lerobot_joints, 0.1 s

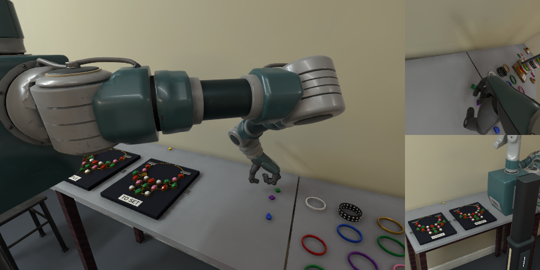R joints 93 53 -126 95 58 -71 118, 533 -337 30, -10 8 -99, 45 -89 -11, 16, tips 17 25 106, 17 69 108, 6 44 74, -10 40 66, -22 39 59. Torso joints 716. Base. Camera -107 -435 491, 82 43 -39, 45 -89 -3
{"j1.pos": 93.1, "j2.pos": 52.8, "j3.pos": -126.2, "j4.pos": 95.3, "j5.pos": 57.8, "j6.pos": -70.6, "j7.pos": 118.5, "grip.pos": 16, "thumb_x.pos": 16.8, "thumb_y.pos": 25.5, "thumb_z.pos": 106.2, "index_x.pos": 17.5, "index_y.pos": 68.8, "index_z.pos": 108.1, "middle_x.pos": 6.5, "middle_y.pos": 43.9, "middle_z.pos": 74.0, "ring_x.pos": -9.9, "ring_y.pos": 40.4, "ring_z.pos": 66.1, "little_x.pos": -21.6, "little_y.pos": 38.9, "little_z.pos": 59.3, "t1.pos": 716.3, "forward.pos": 0.0, "left.pos": 0.0, "turn_left.pos": 0.0}

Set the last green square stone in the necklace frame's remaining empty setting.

{"j1.pos": 90.8, "j2.pos": 55.5, "j3.pos": -125.2, "j4.pos": 88.5, "j5.pos": 57.7, "j6.pos": -62.3, "j7.pos": 111.0, "grip.pos": 17, "thumb_x.pos": 16.8, "thumb_y.pos": 25.4, "thumb_z.pos": 106.3, "index_x.pos": 17.5, "index_y.pos": 68.0, "index_z.pos": 108.1, "middle_x.pos": 6.5, "middle_y.pos": 43.9, "middle_z.pos": 74.1, "ring_x.pos": -9.9, "ring_y.pos": 40.5, "ring_z.pos": 65.6, "little_x.pos": -21.4, "little_y.pos": 38.9, "little_z.pos": 59.3, "t1.pos": 716.3, "forward.pos": -0.1, "left.pos": 0.0, "turn_left.pos": 0.0}
